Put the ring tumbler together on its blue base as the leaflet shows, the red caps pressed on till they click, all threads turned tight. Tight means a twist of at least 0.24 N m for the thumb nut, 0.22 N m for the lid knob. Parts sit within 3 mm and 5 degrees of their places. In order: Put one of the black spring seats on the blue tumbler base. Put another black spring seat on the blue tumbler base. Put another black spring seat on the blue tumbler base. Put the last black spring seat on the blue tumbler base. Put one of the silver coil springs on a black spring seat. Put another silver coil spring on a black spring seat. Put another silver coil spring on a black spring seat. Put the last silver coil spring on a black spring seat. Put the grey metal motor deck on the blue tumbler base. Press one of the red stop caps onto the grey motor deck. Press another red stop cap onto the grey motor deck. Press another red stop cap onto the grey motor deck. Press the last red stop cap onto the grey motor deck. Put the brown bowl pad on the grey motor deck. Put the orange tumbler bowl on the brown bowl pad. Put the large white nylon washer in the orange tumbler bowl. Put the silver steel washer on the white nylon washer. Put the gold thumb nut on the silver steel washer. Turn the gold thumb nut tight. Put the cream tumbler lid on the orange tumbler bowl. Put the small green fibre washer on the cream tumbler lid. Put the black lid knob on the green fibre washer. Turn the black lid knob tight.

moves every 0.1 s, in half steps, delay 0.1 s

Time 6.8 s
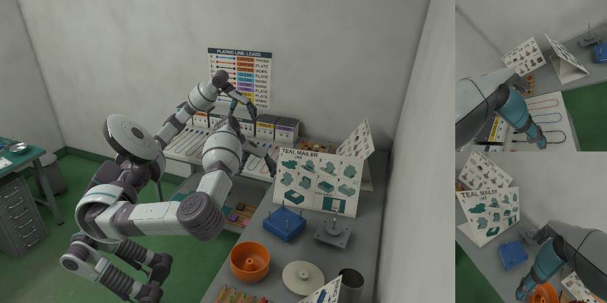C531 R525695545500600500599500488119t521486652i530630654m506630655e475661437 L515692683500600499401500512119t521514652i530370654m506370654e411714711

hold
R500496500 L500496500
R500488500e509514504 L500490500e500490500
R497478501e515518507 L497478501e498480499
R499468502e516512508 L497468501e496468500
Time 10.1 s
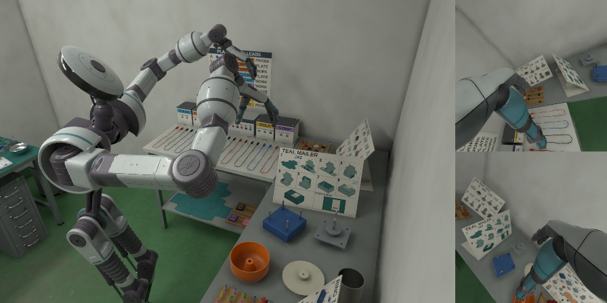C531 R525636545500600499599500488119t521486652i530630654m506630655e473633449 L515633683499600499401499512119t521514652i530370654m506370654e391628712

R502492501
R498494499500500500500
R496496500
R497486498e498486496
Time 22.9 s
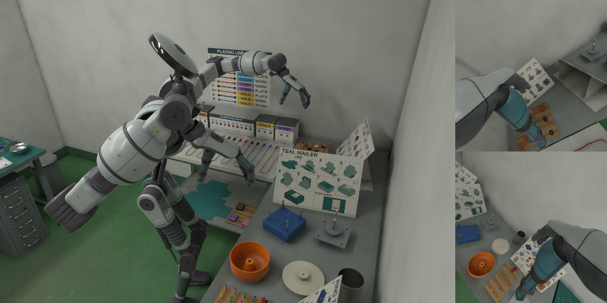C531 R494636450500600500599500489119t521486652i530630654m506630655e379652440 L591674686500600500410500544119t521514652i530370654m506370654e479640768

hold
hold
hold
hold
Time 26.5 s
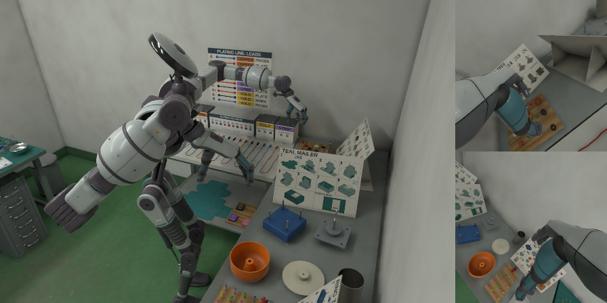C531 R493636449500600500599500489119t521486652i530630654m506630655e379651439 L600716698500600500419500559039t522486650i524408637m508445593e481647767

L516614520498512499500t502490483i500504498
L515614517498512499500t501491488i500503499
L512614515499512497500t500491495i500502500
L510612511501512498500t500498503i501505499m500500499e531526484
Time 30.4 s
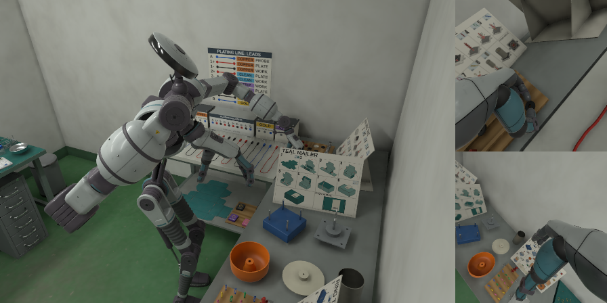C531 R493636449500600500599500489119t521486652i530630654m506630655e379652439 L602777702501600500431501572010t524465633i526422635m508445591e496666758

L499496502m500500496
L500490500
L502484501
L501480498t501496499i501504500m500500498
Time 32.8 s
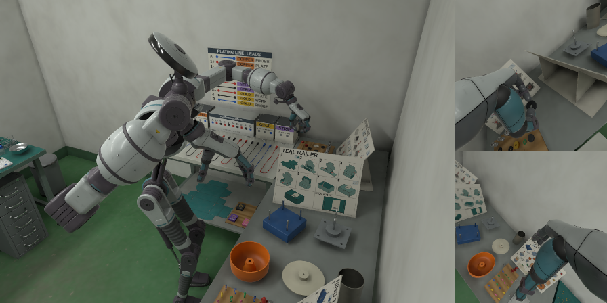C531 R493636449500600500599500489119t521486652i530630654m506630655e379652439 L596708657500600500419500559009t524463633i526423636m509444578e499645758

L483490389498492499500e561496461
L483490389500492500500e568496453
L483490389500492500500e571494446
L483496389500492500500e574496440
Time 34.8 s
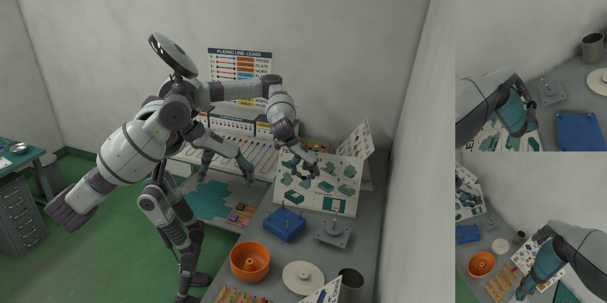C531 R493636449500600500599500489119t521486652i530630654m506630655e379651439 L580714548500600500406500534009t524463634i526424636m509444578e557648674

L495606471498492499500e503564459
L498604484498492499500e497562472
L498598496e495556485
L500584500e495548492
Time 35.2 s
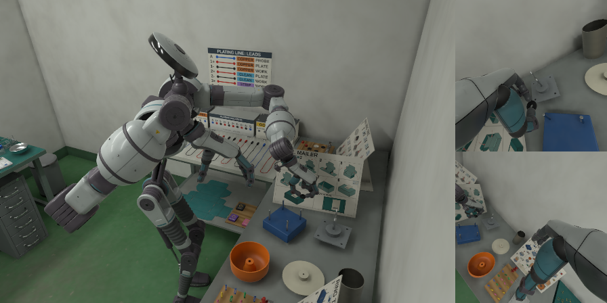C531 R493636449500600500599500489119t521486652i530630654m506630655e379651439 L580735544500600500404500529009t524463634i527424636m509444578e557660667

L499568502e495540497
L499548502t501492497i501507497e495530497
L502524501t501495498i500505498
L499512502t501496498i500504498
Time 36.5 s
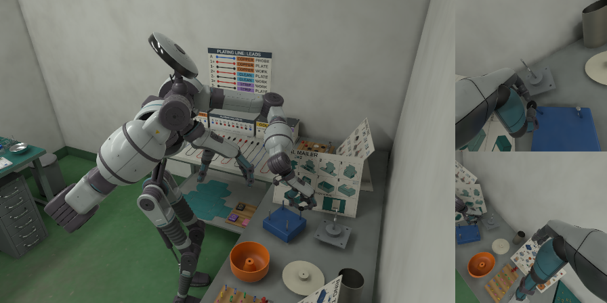C531 R493636449500600500599500489119t521486652i530630654m506630655e379652439 L580749544501600500404501528009t525464634i526424636m509444579e555669665

L500512500
L500510500
L500506500
hold
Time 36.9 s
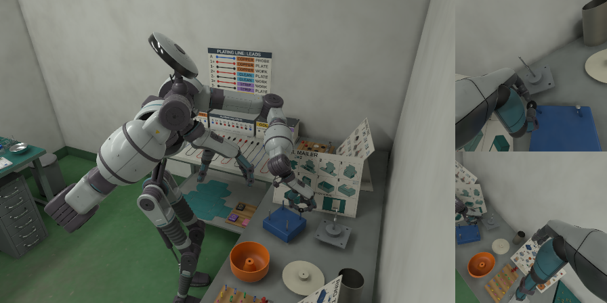C531 R493636449500600500599500489119t521486652i530630654m506630655e379652439 L579751544501600500404501528009t525464634i526424636m509444579e555670665

hold
L500512500e499500497
L500524500e499508497
L500534500e498516496
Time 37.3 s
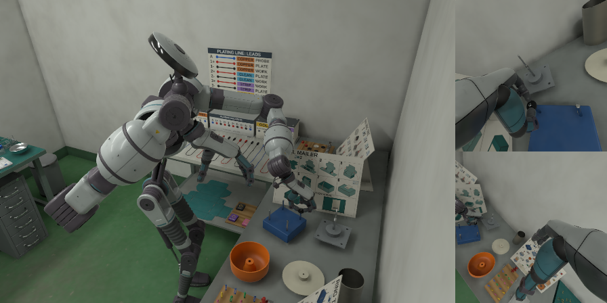C531 R493636449500600500599500489119t521486652i530630654m506630655e379651439 L579754544501600500404501528009t525464634i526424636m509444579e555671665

L500538500e495522497
L500536500e495520497
L498538499e495520497
L498534499
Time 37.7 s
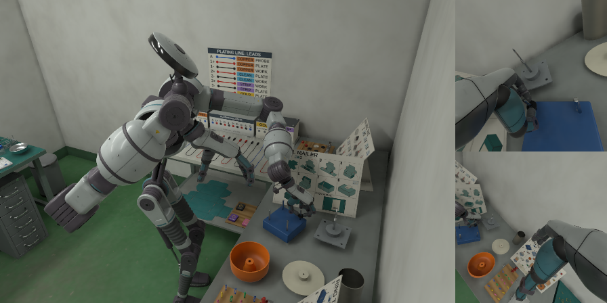C531 R493636449500600500599500489119t521486652i530630654m506630655e379652439 L579762544501600500404501528009t525464634i526424636m509444579e554675664

L500524500
hold
L500506500
L500500500
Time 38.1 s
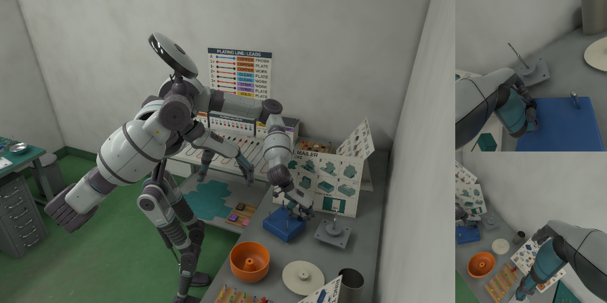C531 R493636449500600500599500489119t521486652i530630654m506630655e379652439 L580765544501600500404501528009t525464634i526424635m509444579e554677664

hold
Lt500497499i500503499
Lt500499500i500501500
L500498500t500501500i500499500
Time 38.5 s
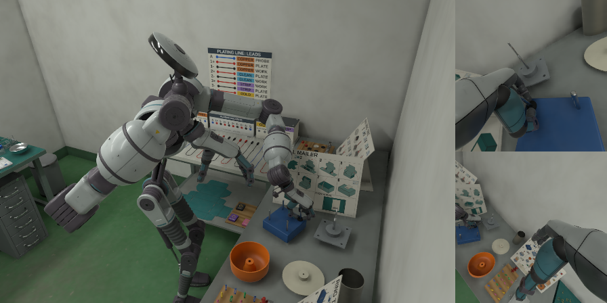C531 R493636449500600500599500489119t521486652i530630654m506630655e379652439 L579765544501600500404501528009t525464634i526424636m509444579e554677664

L500496500
L500492500t500502500i500498500
L500480500t500503500i499495500m500501505
L500462500t500506500i499492500m500502509
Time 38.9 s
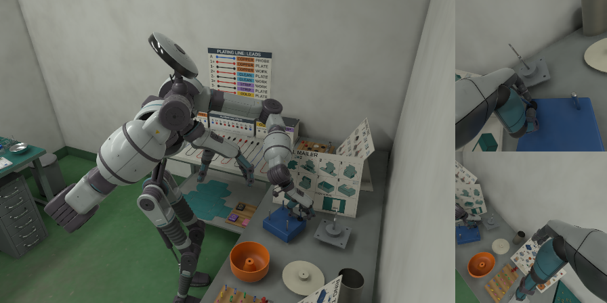C531 R493636449500600500599500489119t521486652i530630654m506630655e379652439 L579763544501600500404501528012t525465634i526421636m509445580e554676664

L500440500m500502509e508462505
L500420500t500502500m500500507e512450508
L500402500m500499505e512440508
L499394502e511440509
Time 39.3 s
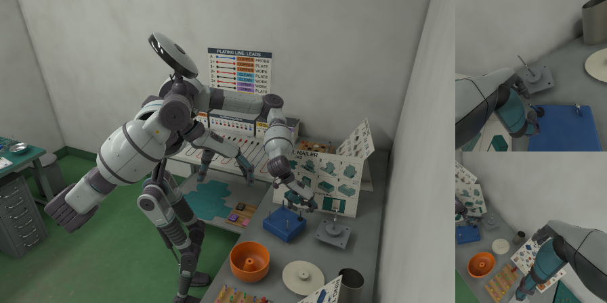C531 R493636449500600500599500489119t521486652i530630654m506630655e379652439 L579748544501600500404501528018t525469634i525415636m509446590e556668666

L501388503e509436508
L502388504502498501500m500500501e506436509
L504388512502496501500e505436515
L508390524502496501500e501436524
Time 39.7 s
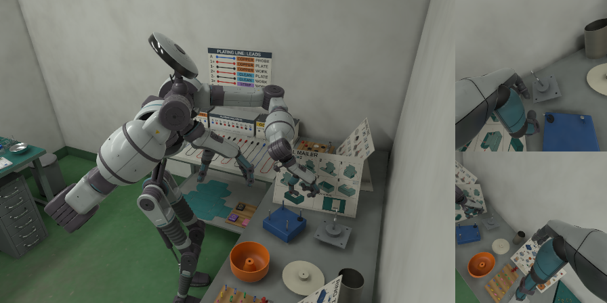C531 R493636449500600500599500489119t521486652i530630654m506630655e379651439 L580725545501600500404501527018t525469634i525415636m509446592e557654668

L512402544501496503500e498444544
L518410561500494500500e493448559
L522430581500494500500e486460577
L528448594e480470587
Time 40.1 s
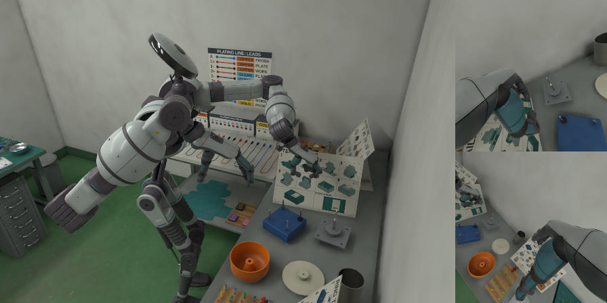C531 R493636449500600500599500489119t521486652i530630654m506630655e379652439 L583706557502600500403502523018t525469634i525415636m509446593e556644680

L531470603502496501500e474482595
L532488606502494501500e469492597
L531500608e464500596
L531506608499496502500e460504596
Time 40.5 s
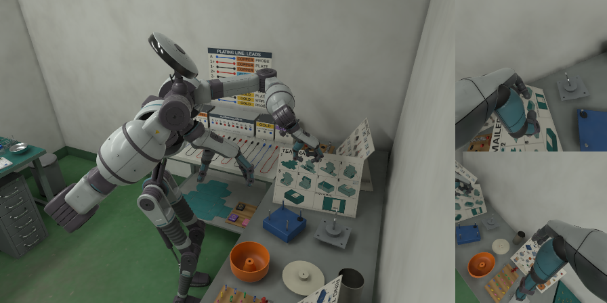C531 R493636449500600500599500489119t521486652i530630654m506630655e379651440 L589702578502600500402502520018t525469634i525415636m509446593e549642700

L531512608501494503500e458506594
L532508609500494500500e455504585
L532510609e450504585
L531512608500496500500e448506581
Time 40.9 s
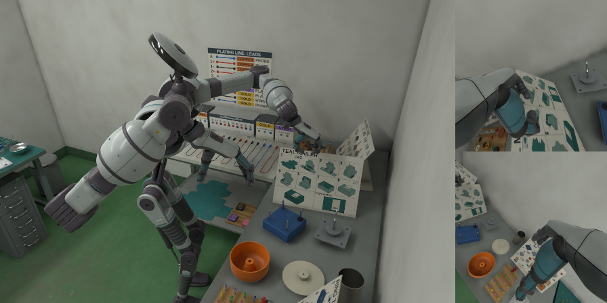C531 R493636449500600500599500489119t521486652i530630654m506630655e379652439 L595704601501600500401501517018t525469634i525415636m509446593e540643718

L531512608500494500500e448506578
L531510608500494500500e446506572
L531510608502494501500e446506570
L531506608e443502563
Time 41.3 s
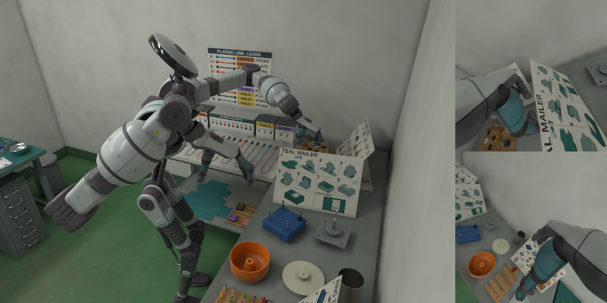C531 R493636449500600500599500489119t521486652i530630654m506630655e379652439 L602707623501600500401501513018t525469634i525415636m509446593e529644733

L531510608500496500500e443504559
L532508609500494500500e443502556
L530514609500494500500e446506551
L532508609e446504546
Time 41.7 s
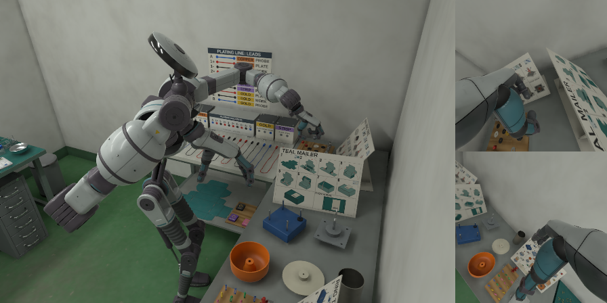C531 R493636449500600500599500489119t521486652i530630654m506630655e379651439 L607709642500600500401500510018t525469634i525415636m509446593e520645742

L531512608500496500500e449504543
L531510608500494500500e452502538
L531510608500494500500e455502533
L531510608500494500500e457504530
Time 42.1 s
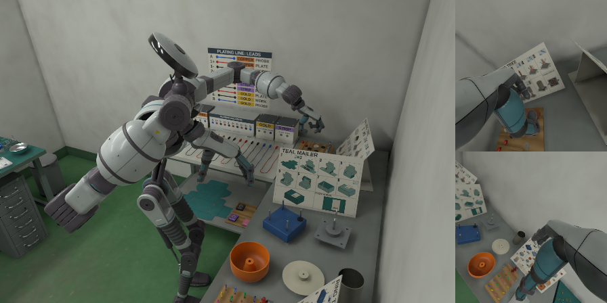C531 R493636449500600500599500489119t521486652i530630654m506630655e379652439 L613711665500600500400500507018t525469634i525415636m509446593e510645751

L532510606e458504528
L531514608500496500500e463504524
L531512608501494498500e468502520
L531508608501494498500
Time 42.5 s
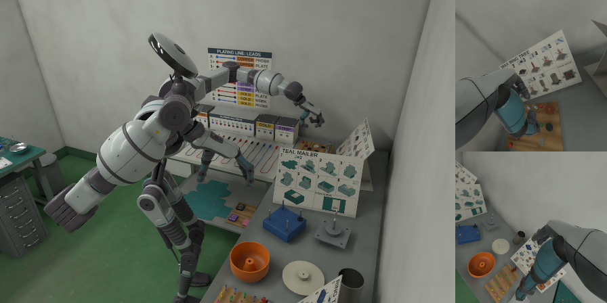C531 R493636449500600500599500489119t521486652i530630654m506630655e379652439 L620713687500600500400500504018t525469634i525415636m509446593e501646757

L531514608500494500500
L530522605500496500500
L529534602501496498500
L528546597501494498500e492508505
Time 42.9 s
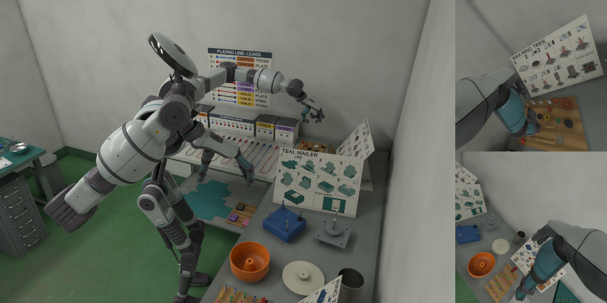C531 R493636449500600500599500489119t521486652i530630654m506630655e379651439 L626717711500600500400500500018t525469634i525415636m509446593e496648760

L525564587e500510500
L522578573500496500500
L517592559501494498500
L513602542501494498500
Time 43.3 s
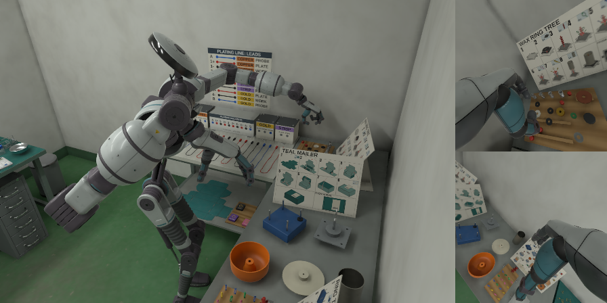C531 R493636449500600500599500489119t521486652i530630654m506630655e379652439 L631732727500600500400500497018t525469634i525415636m509446593e497651759

L507608526501494498500
L504608512e522530484
L501600506e522526484
L500584500
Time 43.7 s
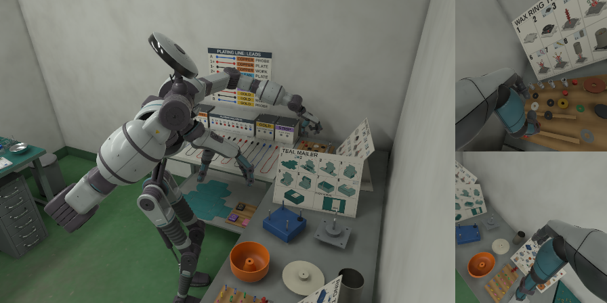C531 R493636450500600500599500489119t521486652i530630654m506630655e379651439 L632754731500600500400500494018t525469634i525415636m509446593e502658756

L499566497
L499548497
L501526498
L498512499500498500500
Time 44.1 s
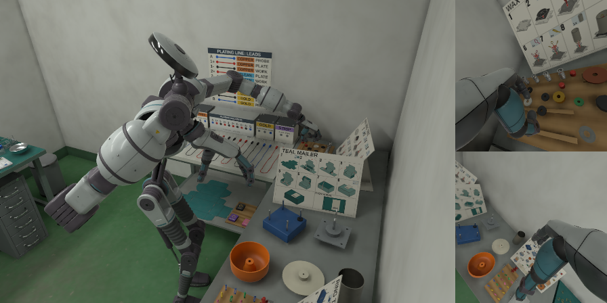C531 R493636449500600500599500489119t521486652i530630654m506630655e379652439 L632764731501600500400501494018t525469634i525415636m509446593e504662754

hold
hold
hold
L500514496
L500528488
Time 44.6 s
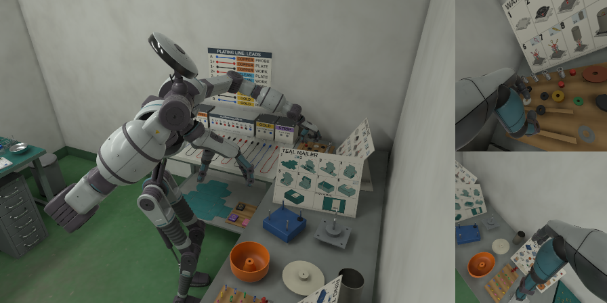C531 R493636449500600500599500489119t521486652i530630654m506630655e379652439 L632764731501600500400501493018t525469634i525415636m509446593e504662754

L501540487
L501538491
L500534496
L498528499
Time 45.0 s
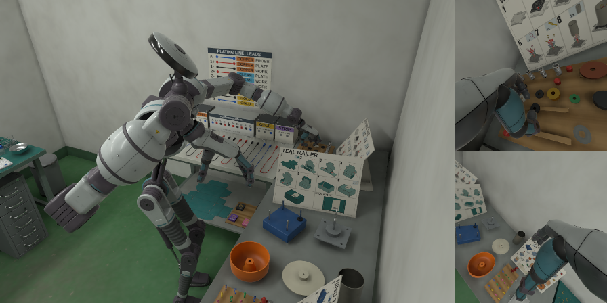C531 R493636449500600500599500489119t521486652i530630654m506630655e379652439 L632772729501600500400501493018t525469634i525415636m509446593e506666751

L500520500
L502510501
hold
hold
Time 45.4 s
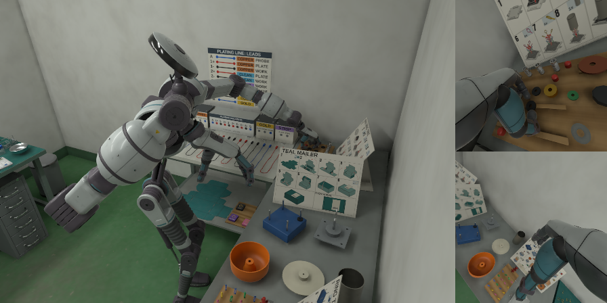C531 R493636449500600500599500489119t521486652i530630654m506630655e379652439 L632775729501600500400501493018t525469634i525415636m509446593e507667751

hold
Lt500496500i501504500
Lt500495500i501505500
Li501505500
Li500505500
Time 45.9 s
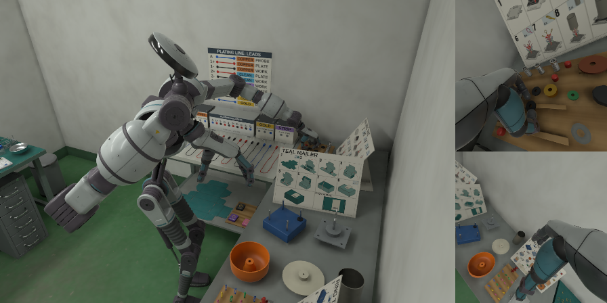C531 R493636449500600500599500489119t521486652i530630654m506630655e379652439 L632775729501600500400501493013t525465634i526419636m509446593e507667751

Li500505500
Lt499498500i500505500
Lt499502500i500501500
Lt500499498i501503498m500500499
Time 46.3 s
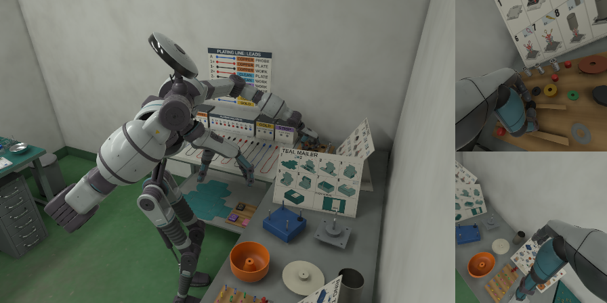C531 R493636449500600500599500489119t521486652i530630654m506630655e379652439 L632775729501600500400501493009t524464634i526423636m509446593e507667751

L500500500t501498498m500500497
L500494500t501496498i501504498m500500496e502490501
L500486500m500500496
L500480500t500496499i501505499m500500496
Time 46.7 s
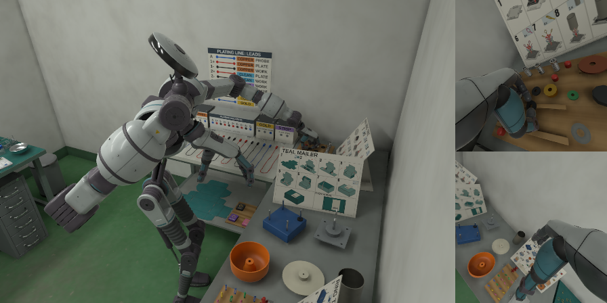C531 R493636450500600500599500489119t521486652i530630654m506630655e379652439 L632775729501600500400501493009t525464633i527424635m509446589e507666751

L498474499t500495498i501506498m500500496
L500464500t500494498m500500496
L500448500t500493498i501507497m500500497
L499432502i501508497m500499497
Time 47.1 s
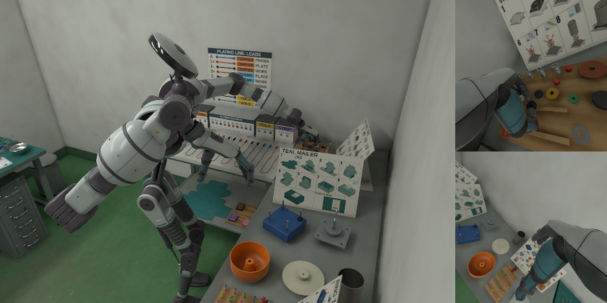C531 R493636449500600500599500489119t521486652i530630654m506630655e379652439 L632768729501600500400501493009t525464633i527424636m509446584e505663753

L500412500t500492497m500499497
L500396500t500491496i501509496m500499497e481458519
L499388497499502502500
L498386496499504502500
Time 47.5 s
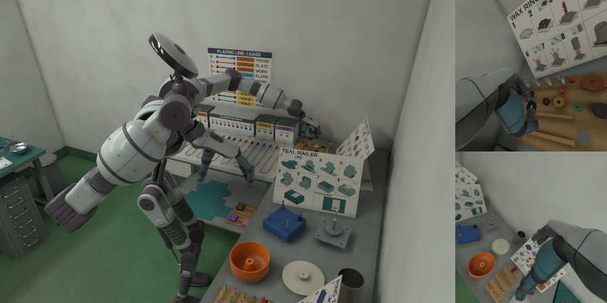C531 R493636450500600500599500489119t521486652i530630654m506630655e379652439 L632750729501600501400501493009t524464634i527424636m509444581e500656757

L496386488499506502500t501490496m500500498
L492388478499506502500
L487394461499506502500e487468509
L481404445502506501500e491468506
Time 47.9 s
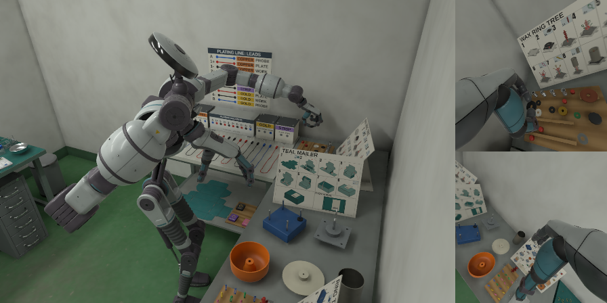C531 R493636450500600500599500489119t521486652i530630654m506630655e379652439 L631727725501600500400501497009t524464634i526424636m509444579e496650760

L475418427502508501500
L469436411499508502500
L466452402499506502500
L464468396499506502500
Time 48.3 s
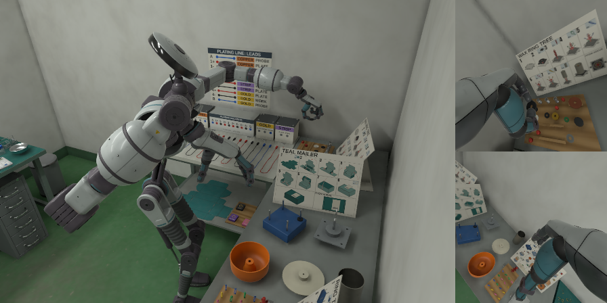C531 R493636449500600500599500489119t521486652i530630654m506630655e379652439 L625711710501600500400501502009t524464634i526424636m509444579e495646760

L464482394499508502500e515490491
L463490391499508502500e523490486
L462494390500508500500e527494484
L459496390500506500500e531500482
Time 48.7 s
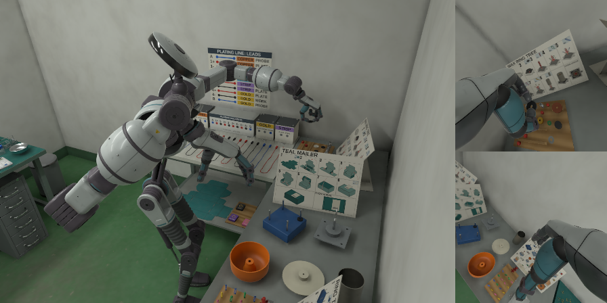C531 R493636450500600500599500489119t521486652i530630654m506630655e379651439 L618707688501600500400501507009t524464634i526424636m509444579e499645758

L460494391500506500500e532498480
L462494392499508502500e537496476
L463496391499508502500e542496472
L460496391499506502500e548498466
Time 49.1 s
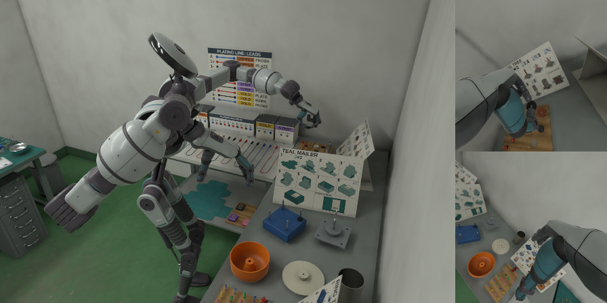C531 R493636449500600500599500489119t521486652i530630654m506630655e379651439 L610706666501600500401501512009t524464634i526424636m509444579e506644754

L462492390500506500500e549496465
L460494391500508500500e550496459
L470496414
L485498457499504502500
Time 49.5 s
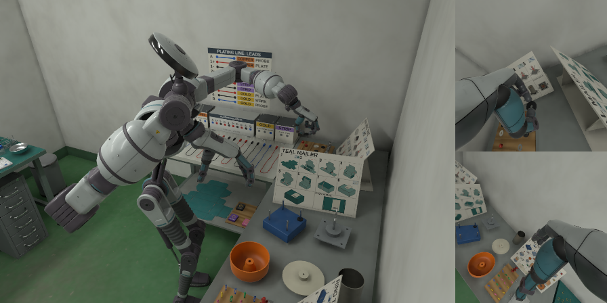C531 R493636449500600500599500489119t521486652i530630654m506630655e379651439 L602705643501600500401501516009t524464634i526424636m509444579e516643746

hold
hold
L501498503
hold
